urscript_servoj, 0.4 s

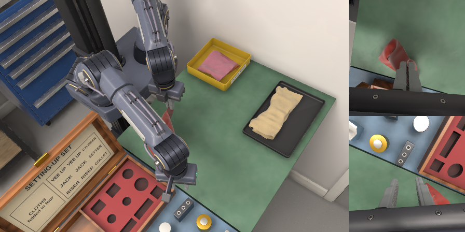R joints -7 47 -30 51 2 82 47, 608 -323 182, 0 0 -100, -86 -50 0, 31. L joints -65 48 -30 77 6 73 143, 407 -116 203, 1 1 -100, 97 26 1, 2. Torso joints 525. Camera 889 -548 1091, -41 38 -83, 78 62 -10
servoj([-0.1257, 0.8229, -0.5187, 0.8831, 0.0337, 1.4232, 0.8124]) # right
rq_move(184) # right
servoj([-1.1277, 0.8305, -0.5201, 1.3453, 0.1031, 1.2715, 2.5012]) # left
rq_move(251) # left
set_torso([0.525])

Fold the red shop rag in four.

servoj([-1.1128, 0.7941, -0.5417, 1.2305, 0.0492, 1.3933, 2.4438]) # left
rq_move(255) # left
